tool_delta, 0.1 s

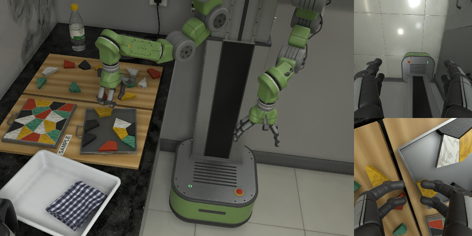R -180 925 1124, 0 100 0, -33 0 -94, 28, tips 18 -22 130, 18 22 129, -18 22 129, -18 -21 129. L 353 952 995, 0 100 0, -99 0 10, 126, tips 18 74 147, 18 -74 147, -18 -74 147, -18 74 147. Base. Camera 978, 4 66 75, 100 -7 0

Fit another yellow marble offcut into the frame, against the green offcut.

R461450500501500469504t500498501i500502501m500502501r500497501 L500500500500500500500 B500500500
